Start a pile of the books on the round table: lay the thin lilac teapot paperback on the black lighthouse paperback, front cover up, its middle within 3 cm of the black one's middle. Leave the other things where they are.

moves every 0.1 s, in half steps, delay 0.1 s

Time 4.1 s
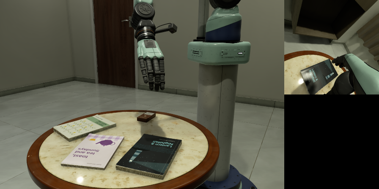C514 R508535437500600500520500402096t515488623i521606624m504606625r487607622l472604602e505410524

hold
Rt500499499i500502499
Rt500492497i500509496m500505498r500503499
Rt498485492i500516491m500513492r500510495l499505497
Rt499480487i500522485m500519487r500513491l499511492
Rt500483487i500515488m500518486r500520485l498518484
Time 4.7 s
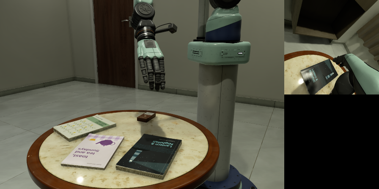C514 R508535437500600500520500402096t514474616i521619618m504618618r487615617l471609599e505410524

Rt499490491i500511490l499514487
Rt501496495i500505494m500506495r500510492
Rl499504495
hold
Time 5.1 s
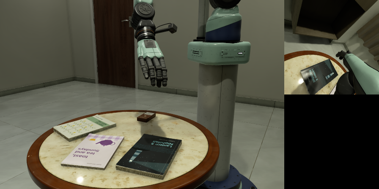C514 R508535437500600500520500402096t515464607i521629608m504630609r487630605l470623586e505410524

R492506495500508500500
R479514488500520498500
R456528477500540498500
R432544465500560496500
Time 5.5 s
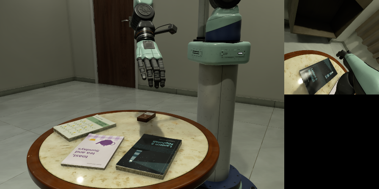C514 R505537436501600500511500401096t515464606i521629607m504630608r487630605l470623585e504411522

R415556458500578496500
R407562453498586496500i500500501
R405564453498590496500
R405566453498592496500m500499500
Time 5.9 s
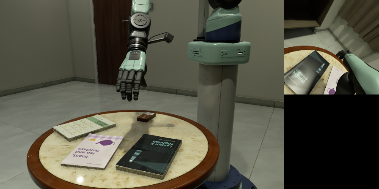C514 R492546428504600499468500405096t515464606i521630608m504630608r487630605l470623585e500418512

R407566453496592498500e480556414
R411566455496592498500t500501501i500499500m500499501r500499501l500501499e482562414
R415566458496592500500e486568415
R417564458496592500500e493568409
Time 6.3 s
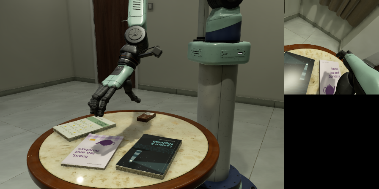C514 R478557421504600495427500432096t515464607i521628608m504629609r487630605l470624585e498427499

R421562460496594500500e497572410
R425560462496594500500t500501501i500500501l500500501e501576412
R432562465496592500500e504584416
R438566467496592500500e506594420
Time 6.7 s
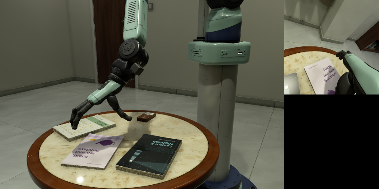C514 R465566415502600491403499477096t515465608i521629609m504629609r487630606l470623585e497438485

R450564472496582502500i500499500e509592430
R463552479496566502500e510580447
R479536486498544502500
hold
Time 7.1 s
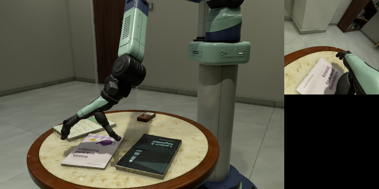C514 R458575411497599489401499516096t515466608i521628609m504629609r487630606l470624585e498451476

hold
R498502500500504500500
hold
hold
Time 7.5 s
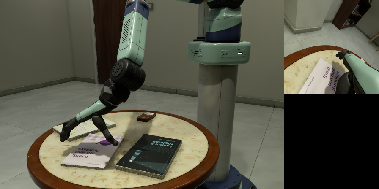C514 R457576411497599489402499520096t515466608i521628609m504629609r487630606l470624585e499453475

hold
R500510502498500500500
R500522502496500502500
R502540504492500503500
R502552506490500503500t500501501r500497502l501499502
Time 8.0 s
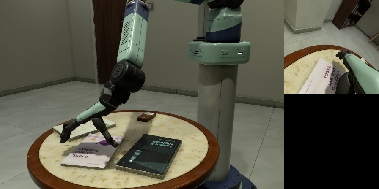C514 R457579411496599487402499520096t515466608i521628609m504629609r487630606l470624585e499455475

R502554506490500503500t500504503i500498501m500498501
R502548504t500502502i500496503m500495504r500495504l501498502
R500532502t500504504i500491508r500496504l501497504
R502520500t500503503i500497503m500496504r500496504
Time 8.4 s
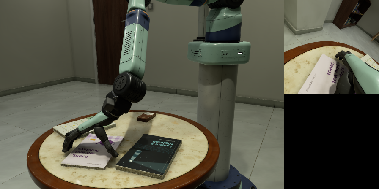C514 R458586412495598483402499521096t515469611i521624612m504625613r487625610l471621588e499460474

R500508500i500496504m500496504r500495504l501498503
Rt500502501i500497502m500496504l501497504
Rt500503501m500495504l501496504
Rt500500501i500495503m500494504r500494504l500495505
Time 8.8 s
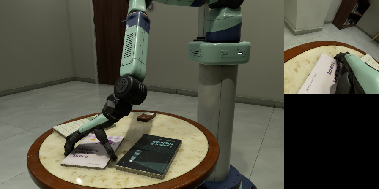C514 R457587412493598483402497521096t515471613i521619616m503624615r488621613l472617592e499461474

Rt500498499i500496503m501494504l500496504
Ri501500500m501493504
R504510500498498496500i500501499m501493504
Rt500507504i500495502m500495501
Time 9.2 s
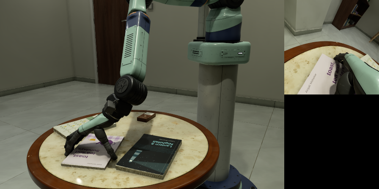C514 R457586412492598483402496521096t515469612i521617617m504622617r488619615l472613596e499461473

Rt500516508i499490505m500493502r500497501
Rt500521509i500487505m500491502r500494503l500497502
Rt500517508r500493504
Rt499518507i500485505m500490504r500491505l500496503
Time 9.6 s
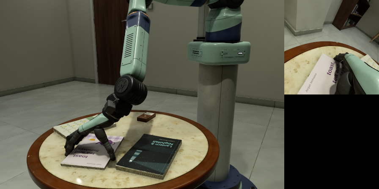C514 R457586412493598483402496520096t516474615i521616618m504619617r487619615l472610598e499460474

Rt499518507i499484506r500490505
Rt499519507i499484506
hold
Ri499482506m500492503r501490503l500499501
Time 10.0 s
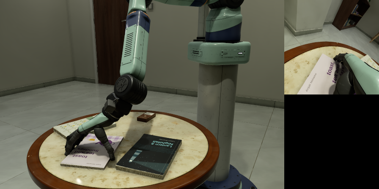C514 R457586412493598483402496520096t516476617i521616619m503618618r487617617l472608600e499460474

hold
Rt498515505i500484506r501491503
R506514506498504496500t497513504i500486505m501493503r501493502
R507512515498510496500t497511503i500487504
R514510533498520496500t497508502i499488504m500494502e493506516
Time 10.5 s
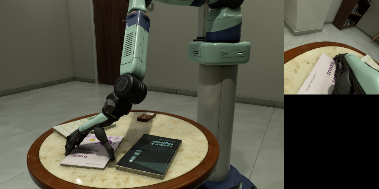C514 R457586412493598483402497521096t517476617i522616619m505618618r489617616l472607600e499460474

R518510551500530496500t497506501i499489504r500494502e491504519
R525510566500540496500t495505501i499487505m497494502e490504523
R529510574500544496500t494504501i499486505
R532510579500548496500
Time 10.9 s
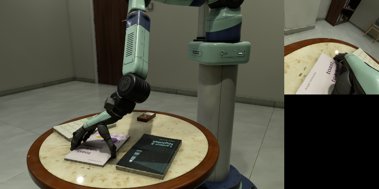C514 R459586419491598483406497535096t519477617i522617618m506619618r489618616l472607600e498460476

R534510581500550496500
R538510581500554496500
R540510581500554496500
R542510579500552496500e490510527
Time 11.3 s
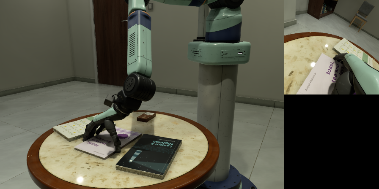C514 R465586432486598487421497561096t517477617i522616618m506618618r489618616l472607600e496459479

R543510573500550496500e490512529
R545510566500546496500t496504501i499485506r500492503e490512527
R546510560498542496500e492510525
R548510556498540496500e492510523
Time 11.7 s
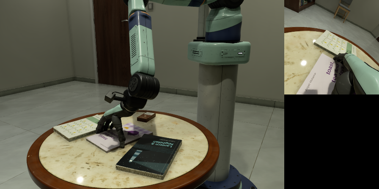C514 R470586442483598491438497578096t517477617i523616619m506618618r489618616l472607600e495460483

R550510552498538496500i498488505m497494502e492510521
R552510550498538496500t497503500i498488504r500494502e494512522
R553510548498536496500t497502500i499489504m497495502e494512522
R555510544498536496500t497501500i499490504m497496502e494512522
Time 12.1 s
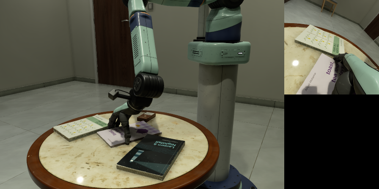C514 R477586450482598494454497589096t517476617i522616619m506618618r489618616l472607600e494460486

R557508542498534496500t497502500i499487505m497495502e494512522
R557508540498534498500t496506502i499484506m497493502r500493503e494512522
R555508538498532498500
R546508529496526498500i499484505m497493502r500492503
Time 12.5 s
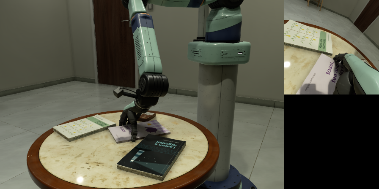C514 R485586456481598497470497595096t517476617i523616619m505618618r489617616l472607600e494461488

R536508523496520496500i498486505
Rt496504501i498487505m497494502
Ri498488505m497495502
R510510505498504498500t497503500i499488504r500493503
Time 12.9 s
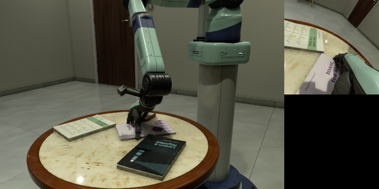C514 R489586459481598498477497597096t517476617i522616619m505618618r489617616l472607600e493462489

Rt497502500i499489504m497496502r499494502
Rt497501499i499491503m497497501r499495502
Rt496502500i499489504m497496501r499494502
Rt498501501i499494503m499498501r500497501
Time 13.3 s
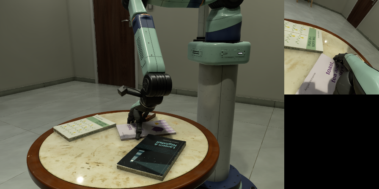C514 R489586459481598499477496597096t518475616i523616619m505618618r489617616l472607600e493462489

Rt501501501i500501500m500500501r501500500
R506506502t499498498i500503498m500503498r500503498l500503498
R504504502t500495496i500504496m499505496r500505496l500505496
R504492502t496499499i500500499m499501499r500500499l500501499
